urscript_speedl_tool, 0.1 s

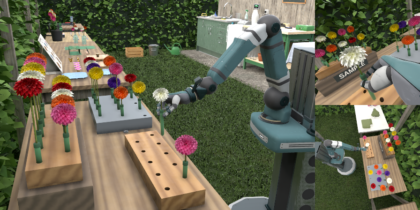R 23 440 1130, -43 47 -77, -87 0 49, 1, tips 15 36 124, 16 60 125, 6 45 63. Base. Camera 581, 0 34 94, 100 -1 0

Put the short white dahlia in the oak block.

speedl(in_tool([-0.027, -0.096, 0.130, 0.22, -0.04, -0.14]), a=5)
rq_move(255)
set_thumb([0.000, 0.000, 0.000])
set_index([0.000, 0.000, 0.000])
set_middle([0.000, 0.000, 0.000])
set_base([0.000, 0.000, 0.00])
